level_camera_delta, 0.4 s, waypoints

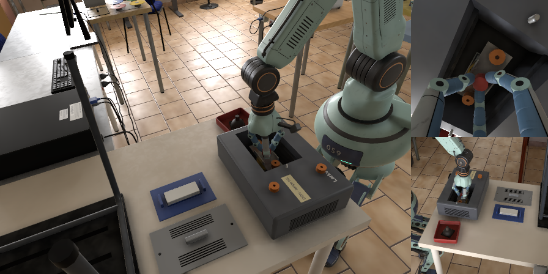R 133 581 602, 12 99 1, -92 12 -37, 20, tips 0 -17 146, 17 9 146, -15 9 146. Base. Camera 664, -6 65 76, 100 9 0

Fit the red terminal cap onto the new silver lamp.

R500508500500500500486t500509496i486492492m512493494 B500500500
